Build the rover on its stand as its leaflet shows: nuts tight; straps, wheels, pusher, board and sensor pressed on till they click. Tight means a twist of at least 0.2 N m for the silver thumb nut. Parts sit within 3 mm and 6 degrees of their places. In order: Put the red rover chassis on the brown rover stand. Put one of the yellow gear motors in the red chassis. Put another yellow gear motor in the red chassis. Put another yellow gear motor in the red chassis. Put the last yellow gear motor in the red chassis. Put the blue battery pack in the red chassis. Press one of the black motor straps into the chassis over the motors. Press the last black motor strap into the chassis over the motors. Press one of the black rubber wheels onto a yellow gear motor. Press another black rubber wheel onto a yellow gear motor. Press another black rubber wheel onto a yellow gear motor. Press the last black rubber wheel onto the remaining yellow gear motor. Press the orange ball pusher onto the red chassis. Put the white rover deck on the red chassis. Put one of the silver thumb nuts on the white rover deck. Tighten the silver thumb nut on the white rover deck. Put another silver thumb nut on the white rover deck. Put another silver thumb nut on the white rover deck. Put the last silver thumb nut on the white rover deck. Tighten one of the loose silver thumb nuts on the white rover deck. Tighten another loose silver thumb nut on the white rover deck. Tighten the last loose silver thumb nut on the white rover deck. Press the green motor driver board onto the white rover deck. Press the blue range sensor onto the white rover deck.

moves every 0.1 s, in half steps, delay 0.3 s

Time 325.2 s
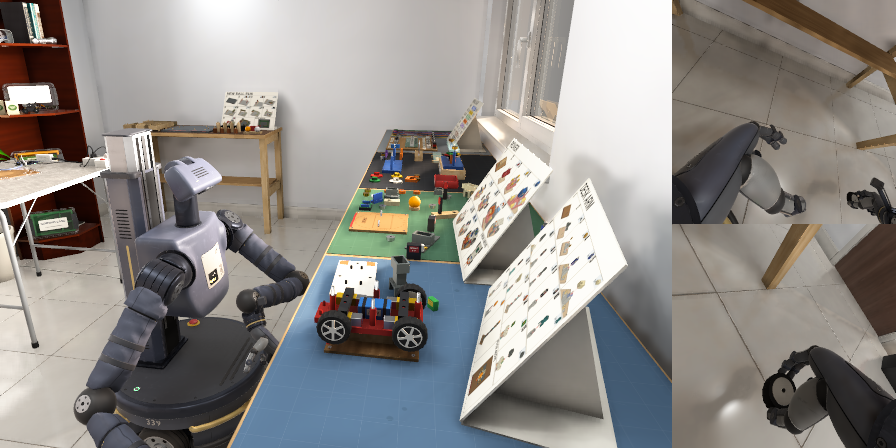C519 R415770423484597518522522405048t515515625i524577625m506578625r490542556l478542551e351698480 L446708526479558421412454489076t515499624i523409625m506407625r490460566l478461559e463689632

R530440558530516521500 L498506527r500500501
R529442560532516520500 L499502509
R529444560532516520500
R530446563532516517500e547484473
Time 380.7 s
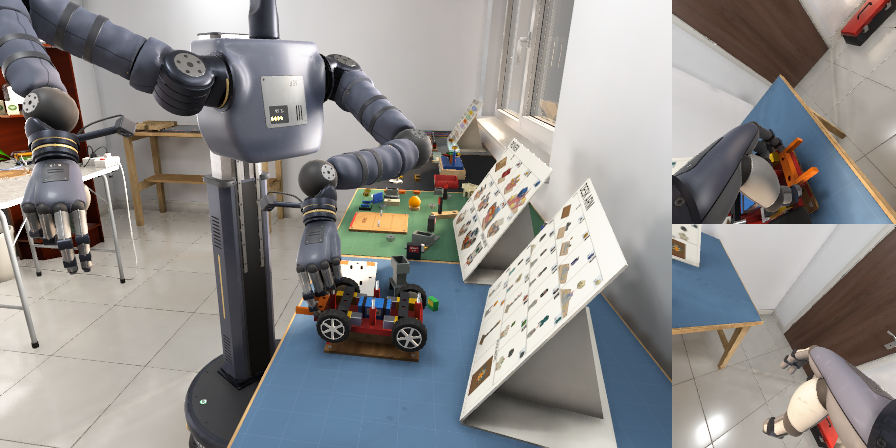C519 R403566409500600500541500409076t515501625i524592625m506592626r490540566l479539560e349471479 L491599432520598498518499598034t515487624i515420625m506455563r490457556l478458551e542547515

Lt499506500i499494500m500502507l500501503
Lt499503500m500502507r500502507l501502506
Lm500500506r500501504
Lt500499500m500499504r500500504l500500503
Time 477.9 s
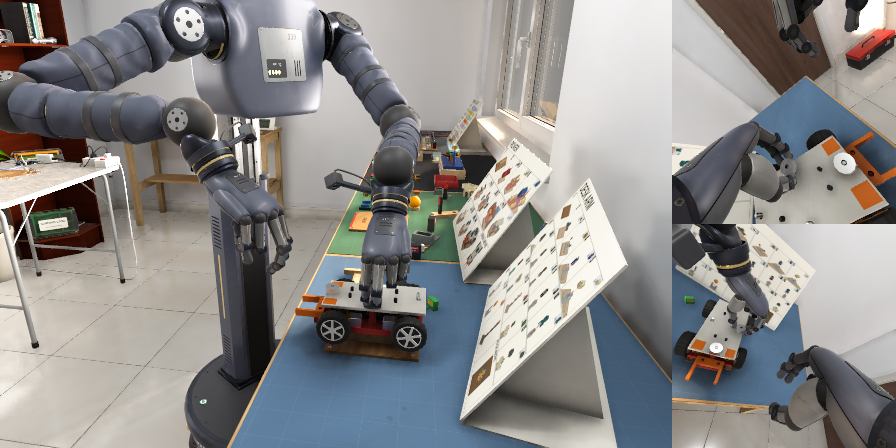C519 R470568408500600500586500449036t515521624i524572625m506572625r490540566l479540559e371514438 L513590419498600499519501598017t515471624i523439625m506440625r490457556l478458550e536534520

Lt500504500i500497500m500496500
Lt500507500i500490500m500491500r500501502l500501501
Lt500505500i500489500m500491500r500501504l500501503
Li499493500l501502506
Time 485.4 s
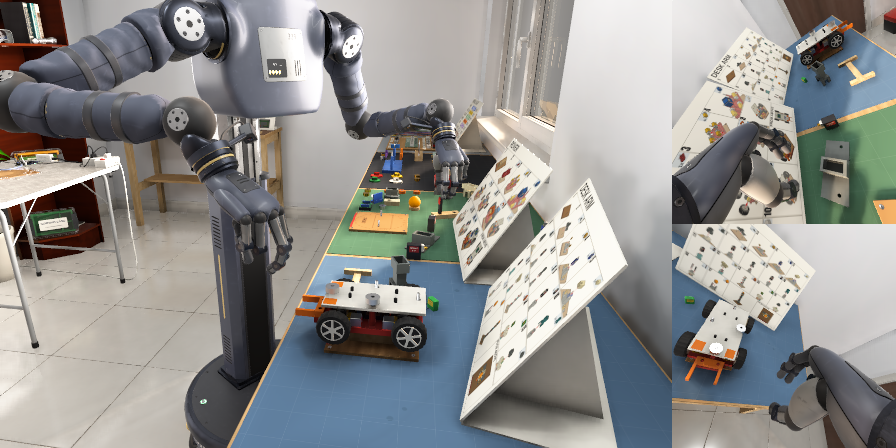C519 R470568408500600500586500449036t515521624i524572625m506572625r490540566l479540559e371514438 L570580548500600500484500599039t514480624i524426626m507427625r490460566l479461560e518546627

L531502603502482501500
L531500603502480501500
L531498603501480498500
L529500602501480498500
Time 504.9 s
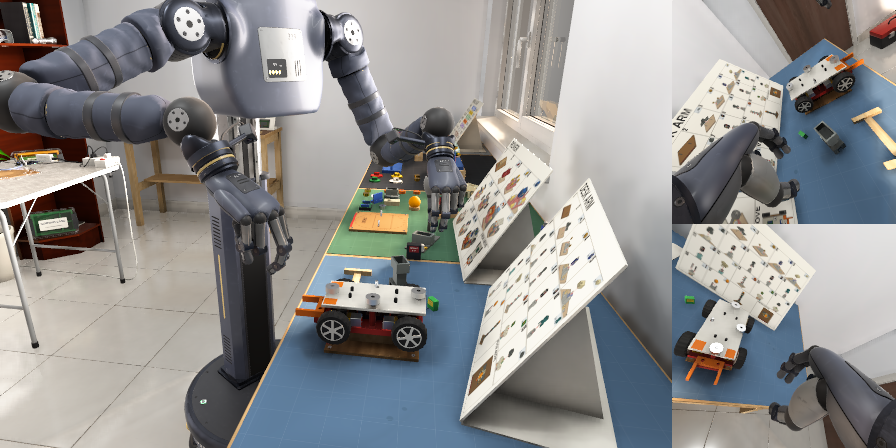C519 R470568408500600500586500449036t515521624i524572625m506572625r490540566l479540559e371514438 L551580484500600500498500600038t515480625i524426625m507427625r490460566l479461560e535559580

hold
hold
L506500525
L516502554500498500500
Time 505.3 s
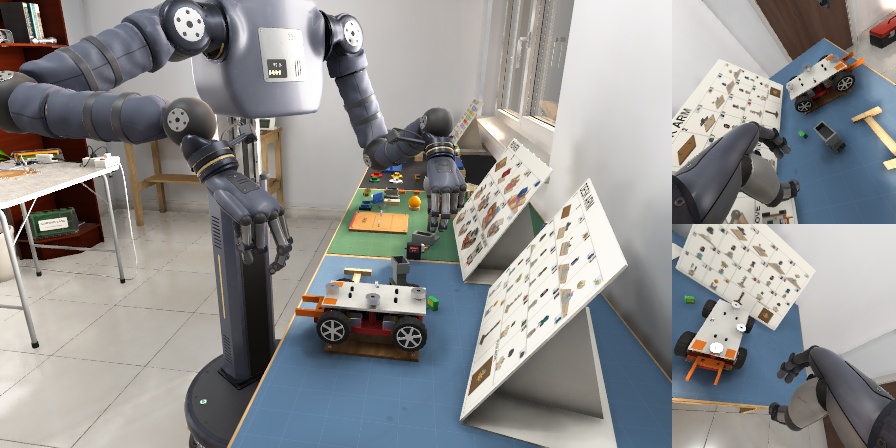C519 R470568408500600500586500449036t515521624i524572625m506572625r490540566l479540559e371514438 L551580484500600500498500600038t515480625i524426625m507427625r490460566l479461560e530561577

L523502582500496500500
L526502598500494500500
L525502605500494500500e484484596
L523504603500494500500e477480594
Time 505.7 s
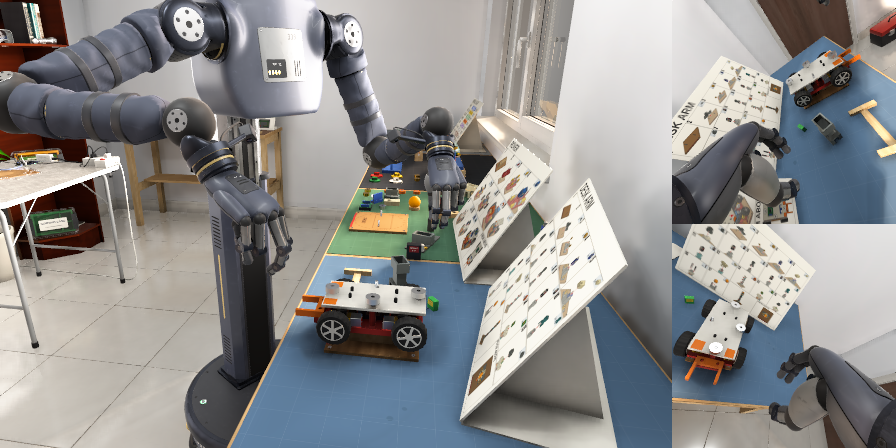C519 R470568407500600500586500449036t515521624i524572625m506572625r490540566l479540559e371514438 L553580491500600500497500600038t515480625i524426625m507427625r490460566l479461560e530561583

L522504605500494500500e475474595
L521504604502494501500e471468593
L518504605502492501500e464462586
L517506606500492500500e457460582
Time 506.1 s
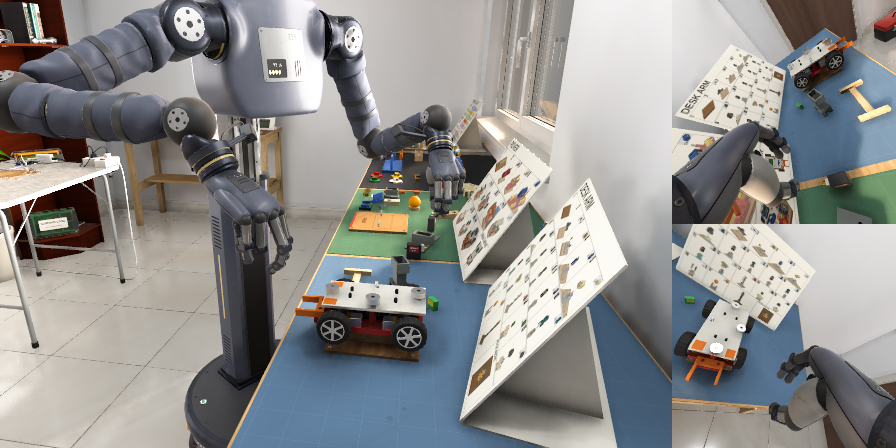C519 R470568408500600500586500449036t515521624i524572625m506572625r490540566l479540559e371514438 L559581514500600500492500600038t515480625i524426625m507427625r490460566l479461560e527557603

L514506607500492500500e450460577
L510504607502492501500e445460567
L507504607503492499500
L505506606503492499500
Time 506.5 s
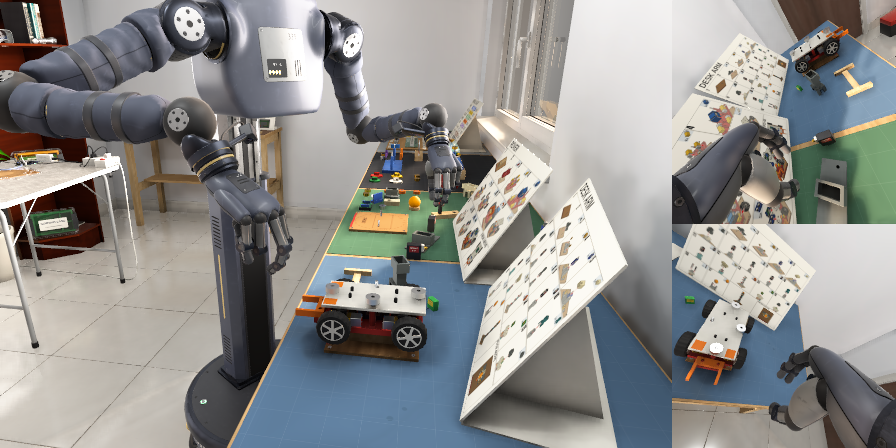C519 R470568408500600500586500449036t515521624i524572625m506572625r490540566l479540559e371514438 L563582538500600499487501599038t515480625i524426625m507427625r490460566l479461560e519549623

L501508606500490500500
L498508607500490500500
L493508606502490501500
L491508607502490501500e432474512
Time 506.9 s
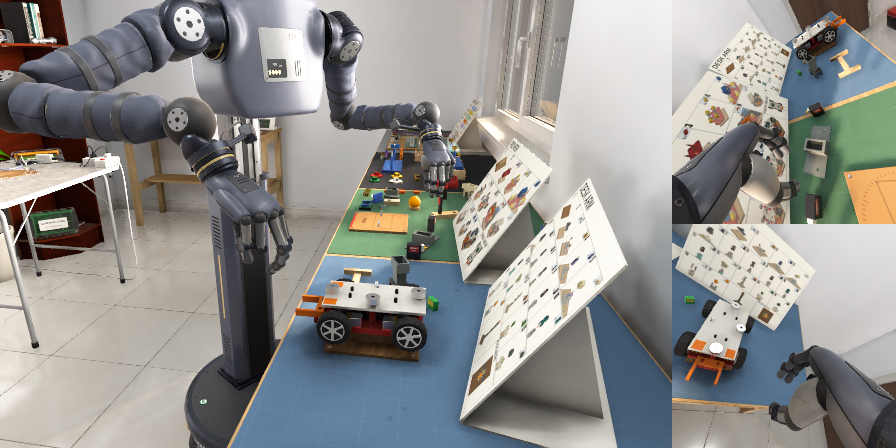C519 R470568408500600500586500449036t515521624i524572625m506572625r490540566l479540559e371514438 L565583564500600499479501598038t515480625i524426625m507427625r490460566l479461560e502538639

L486508607502488501500e424500486
L480508605502488501500e422520466
L471510602500488500500e426522459
L460512595500488500500e430512464
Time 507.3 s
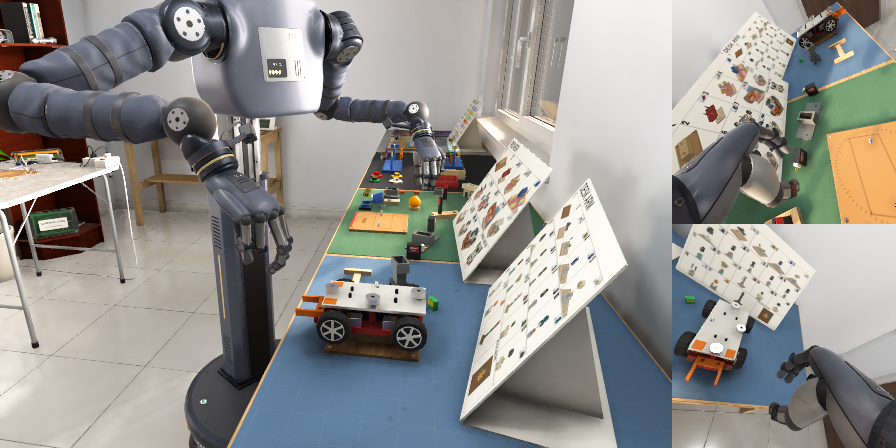C519 R470568408500600500586500449036t515521624i524572625m506572625r490540566l479540559e371514438 L563584588500600500471500596038t515480625i524426625m507427625r490460566l479461560e486533641

L443516585502488501500e430494473
L432520576502488501500
L435532561502490501500
L443546547502492501500
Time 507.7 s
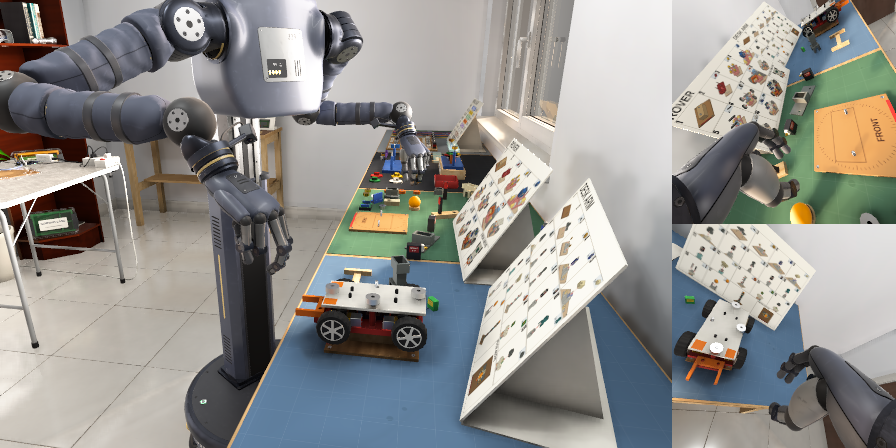C519 R470568408500600500586500449036t515521624i524572625m506572625r490540566l479540559e371514438 L556586607501600499463501593038t515480625i524426625m507427625r490460566l479461560e474536635

L458556530
L471558517500498500500
L480556509
L487546506
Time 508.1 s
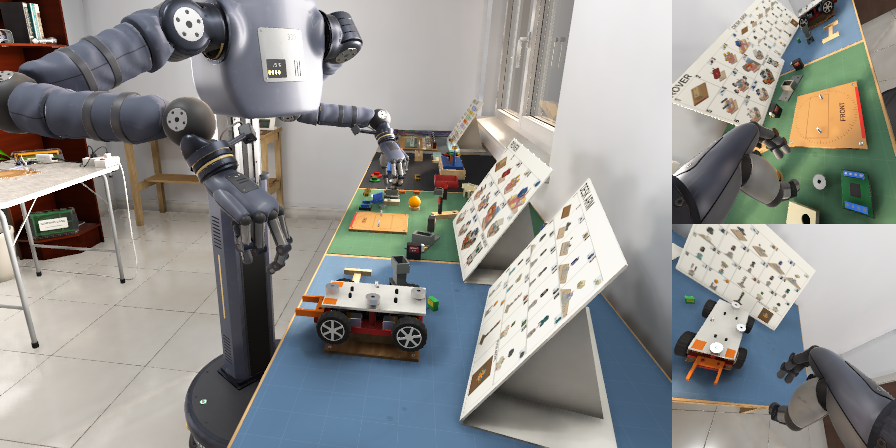C519 R470568408500600500586500449036t515521624i524572625m506572625r490540566l479540559e371514438 L542595619500600500457500590038t515480625i524426625m507427625r490460566l479461560e460532630

L493526503
L497508501502500501500
hold
hold
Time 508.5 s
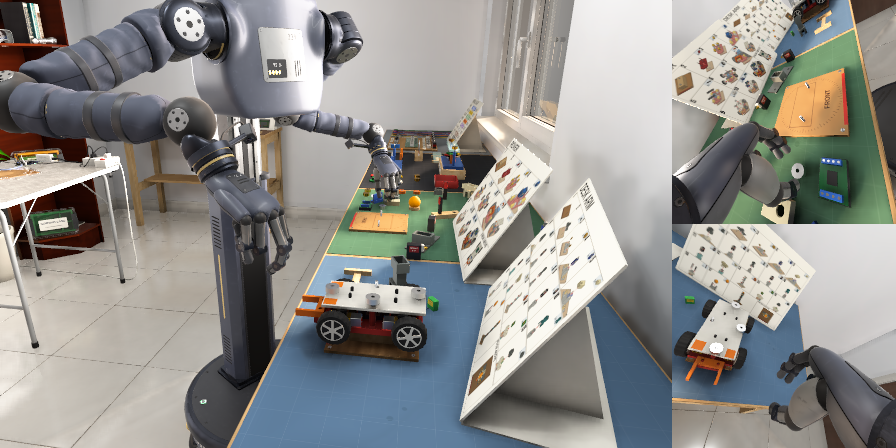C519 R470568408500600500586500449036t515521624i524572625m506572625r490540566l479540559e371514438 L538605621500600500456501590038t515480625i524426625m507427625r490460566l479461560e459535626

hold
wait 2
L499514502
L499528502
L500534500
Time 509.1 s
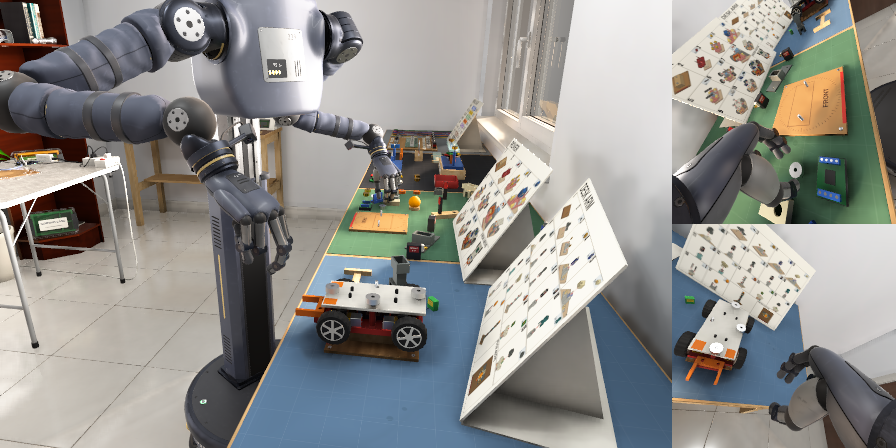C519 R470568408500600500586500449036t515521624i524572625m506572625r490540566l479540559e371514438 L538606621500600500456500590038t515480625i524426625m507427625r490460566l479461560e459535626

L501530498
L502518501
hold
Lt499501500
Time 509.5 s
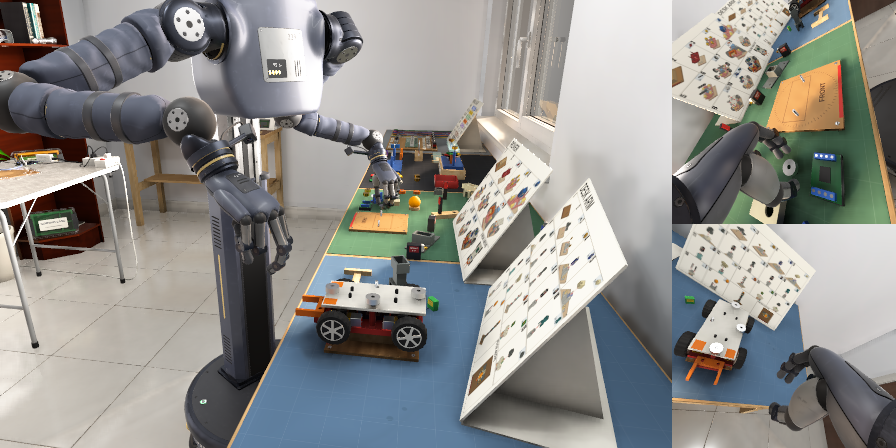C519 R470568408500600500586500449036t515521624i524572625m506572625r490540566l479540559e371514438 L538612622500600500456500590038t515480625i524426625m507427625r490460566l479461560e460537625

hold
Lt499496500i500504500m499504500
Lt499495500
Li500504500m500504500
Lt499494500i500504500m500504500
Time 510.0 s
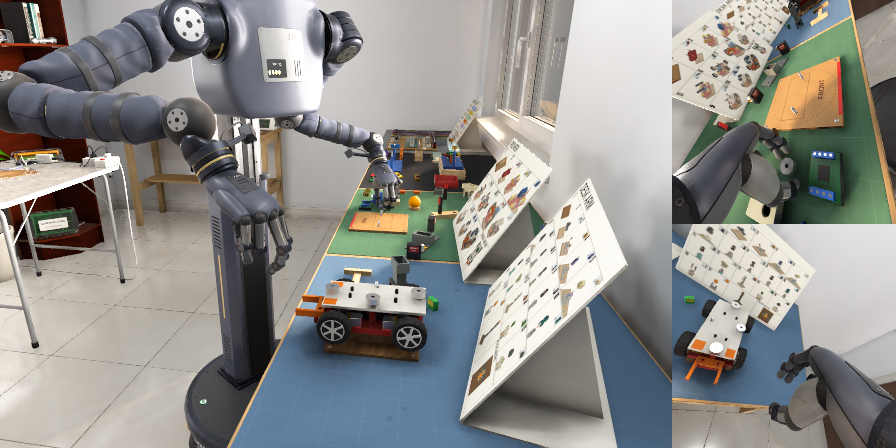C519 R470568407500600500586500449036t515521624i524572625m506572625r490540566l479540559e371514438 L538613622500600500456500590038t516479624i524426625m507427625r490460566l479461560e461538625

L501502498i500504500m500504500
Lt499493499i500504500m500504500
L501500498t500493499i500504500m500504500
L501496498t500493499i500504500m500504500
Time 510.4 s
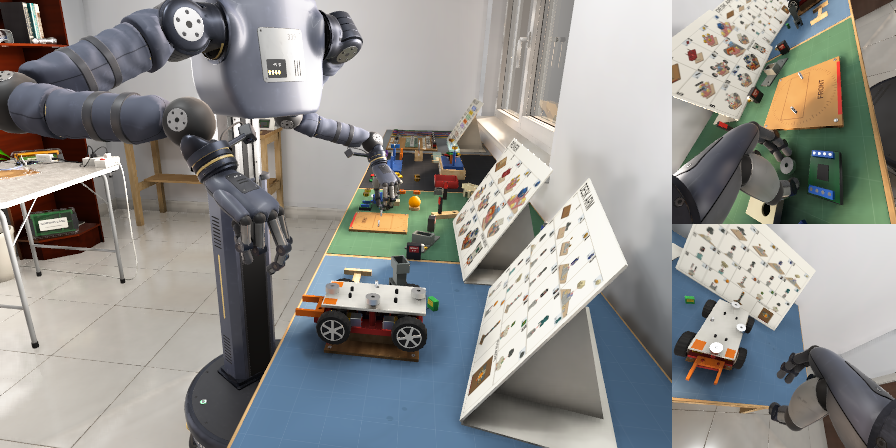C519 R470568408500600500586500449036t515521624i524572625m506572625r490540566l479540559e371514438 L538613622500600501456499590030t515477625i524432625m506432625r490460566l479461560e460537625

L500490500i500505500m500504500
L499474502t500501500i500501500m501500500
L500460500t501494499i499502499m500502499r500500499l500500499
L500456500t501488497i499504498m500504498r500500497l501500497
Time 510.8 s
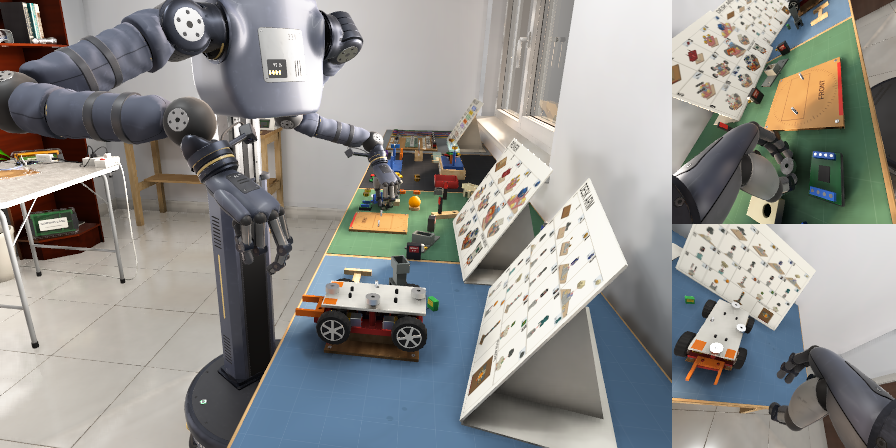C519 R470568408500600500586500449036t515521624i524572625m506572625r490540566l479540559e371514438 L538612622500600500457500590020t515471624i524436626m506437625r490460566l479461560e460537625

L498460499t501485496i499506498m499506498
L500476500r500500497l501499497
L500492500i499508498m500507497r500500497l501500497
Lr500500497
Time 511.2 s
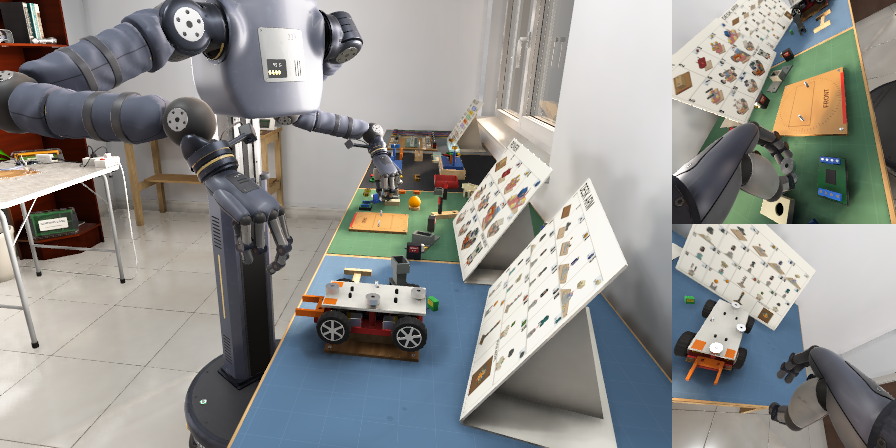C519 R470568408500600500586500449036t515521624i524572625m506572625r490540566l479540559e371514438 L538603622500600500456500590018t515470624i524436625m506437625r490460564l479461557e458533627

L500500500r500500497l500500498
Lt501487496m499506498r500500497l500500498
hold
Lr499499498l500499498
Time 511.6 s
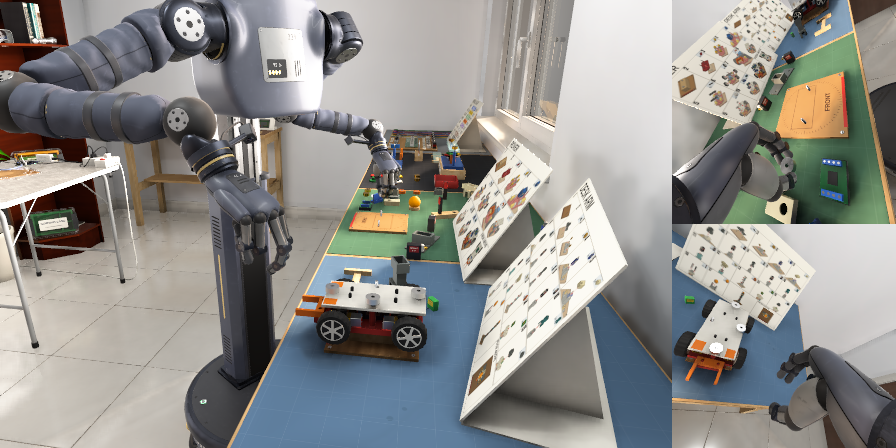C519 R470568408500600500586500449036t515521624i524572625m506572625r490540566l479540559e371514438 L538602622500600500457500590017t515470624i524437625m507438625r491460561l480461555e457533627

hold
hold
L506472494r500499499l500499499e497496501
L511442486
L521430466500504500500
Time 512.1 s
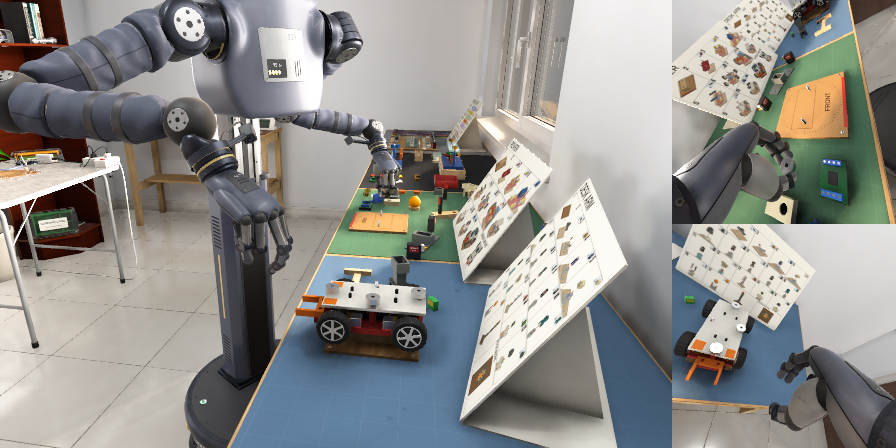C519 R470568408500600500586500449036t515521624i524572625m506572625r490540566l479540559e371514438 L538602622500600500456500590017t515469624i524437625m506438625r490460557l479460552e458533627

L533434443500506500500r500498499l500499499
L539454421500506500500
L541476406497508501500
L540488400497508501500
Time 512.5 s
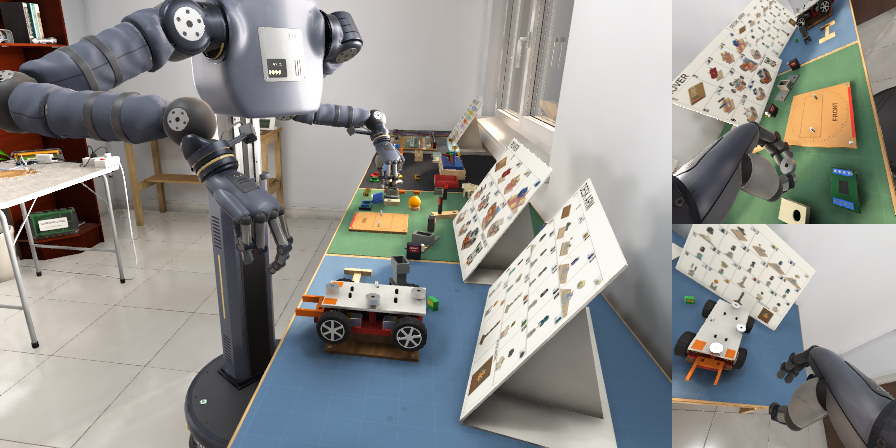C519 R470568408500600500586500449036t515521624i524572625m506572625r490540566l479540559e371514438 L540592618500600500457500590017t515469624i524437625m506438625r490459557l478459551e457531629

L538494399500508500500e552544492
L539496397500506500500
L539494397500506500500
L532494398498508499500
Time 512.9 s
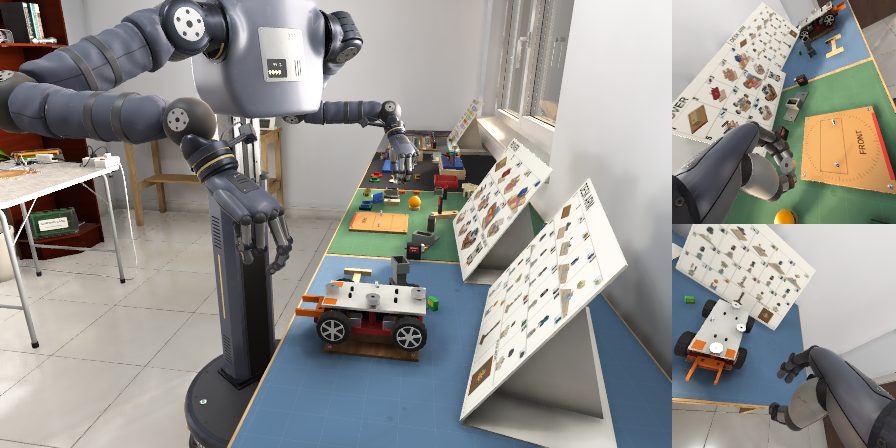C519 R470568408500600500586500449036t515521624i524572625m506572625r490540566l479540559e371514438 L550585596499600500463500593017t515469624i524437625m506438625r490457556l478458551e469538630

L525496398498508499500
L516496397500506500500e558544463
L507494396500506500500e552544454
L502494398498506499500
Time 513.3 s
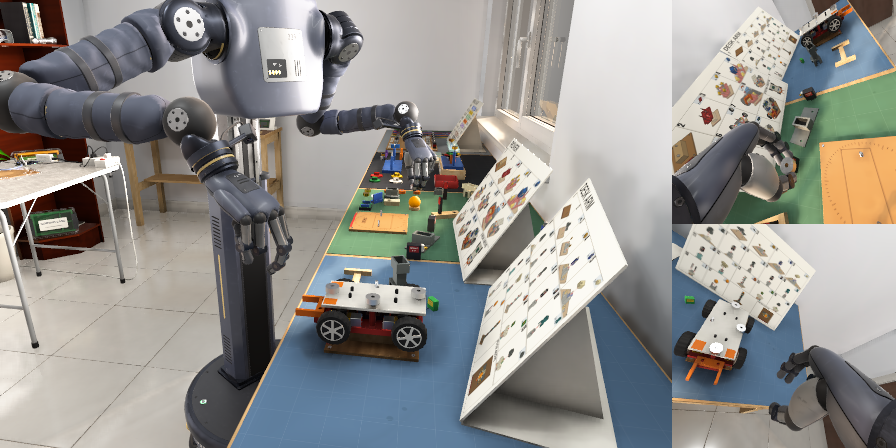C519 R470568408500600500586500449036t515521624i524572625m506572625r490540566l479540559e371514438 L558584573500600500468500595017t515469624i524437625m506438625r490457556l478458551e483547626

L495496401498506499500
L490496402498506499500
L486496405500506500500e529530441
L482498407500506500500e524528435
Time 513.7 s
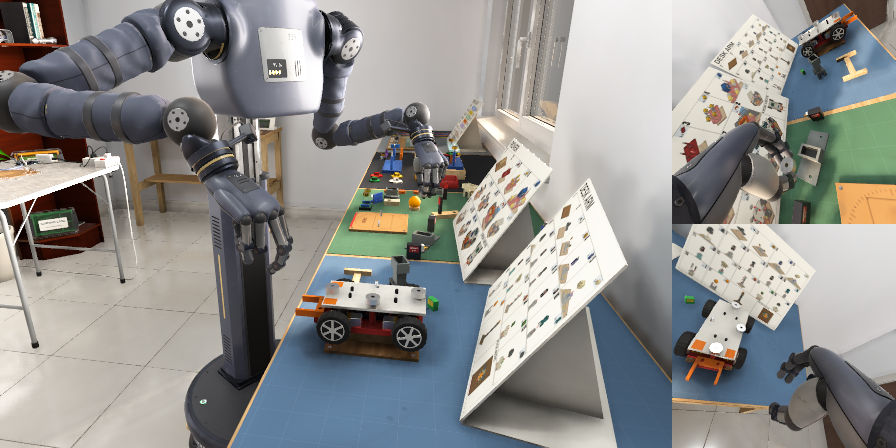C519 R470568407500600500586500449036t515521624i524572625m506572625r490540566l479540559e371514438 L559583550500600500473500596017t515469624i524437625m506438625r490457556l478458551e494556616

L479498408e524524442
L476498410497504501500e537514462
L473496413497504501500t500487497e534512460
L473496418500504500500e535510458
